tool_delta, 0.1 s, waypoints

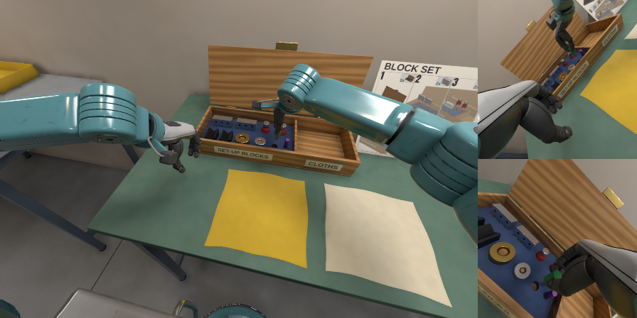R 126 381 484, 0 100 3, 16 -3 99, 13, tips 15 34 124, 21 60 125, 4 62 125. L -127 349 312, 0 100 0, -39 0 -92, 40, tips 15 -19 124, 21 -74 125, 4 -74 126. Base. Head 12 48. Camera 493, 0 74 67, 100 0 0

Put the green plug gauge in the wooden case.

R500500524499500500488t502516495i499492497m500494498 L500500501500500498501t500500500i500500500m500500499 B500501500
